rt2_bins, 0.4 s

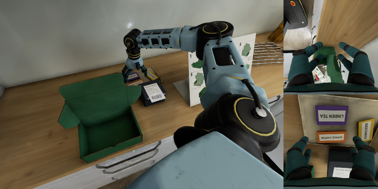R 526 -402 84, 6 -3 -100, -30 -95 1, 109, tips 19 -63 131, 19 63 131, -19 63 131, -19 -63 131. L 420 217 170, 21 -49 -84, 97 -2 25, 39, tips 18 28 131, 19 -27 131, -19 -27 131, -19 27 131. Base. Head -44 50. Camera 109 -53 568, 46 -45 -77, -69 -72 0

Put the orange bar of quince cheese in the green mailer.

0 130 127 105 129 130 128 0 128 127 128 128 129 128 128 128 128 128 127 128 128 128 128 128 128 128 166 128 128 128 128 128 128 128 128 128 128 128 128 128 128 128 128 128
